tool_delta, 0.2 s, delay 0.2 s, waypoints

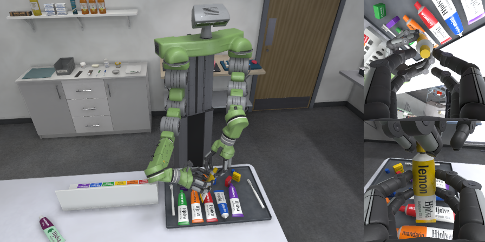R 110 852 809, 92 35 16, 18 -5 -98, 31, tips 18 -24 146, 18 23 146, -18 26 146, -18 -26 146. L 127 783 803, -32 94 -13, 77 18 -62, 26, tips 18 21 146, 18 -21 147, -18 -21 146, -18 21 146. Base. Camera 1005, -1 55 84, 100 1 0

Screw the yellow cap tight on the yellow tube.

R500500499500500500485t500508497i500488497m500483495r500518494 L508514501500501396501t500500500i500499500m500500500r500500500 B500500500
